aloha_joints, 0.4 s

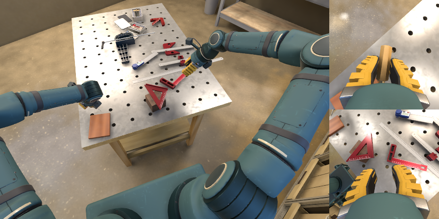R joints 59 47 52 95 -31 41 121, 599 -320 186, 32 47 -82, 82 -57 -1, 36. L joints 26 68 41 97 62 -69 115, 651 179 69, 46 35 -82, 61 -79 0, 22. Torso joints 146. Camera 76 -23 730, 52 -18 -84, -33 -94 0
[0.462, 1.190, 0.720, 1.700, 1.076, -1.200, 1.999, 0.25, 1.032, 0.828, 0.914, 1.652, -0.547, 0.708, 2.118, 0.41, 0.146]

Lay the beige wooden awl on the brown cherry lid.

[0.535, 1.113, 0.704, 1.880, 0.955, -1.031, 1.879, 0.08, 1.031, 0.827, 0.914, 1.653, -0.548, 0.707, 2.118, 0.40, 0.146]
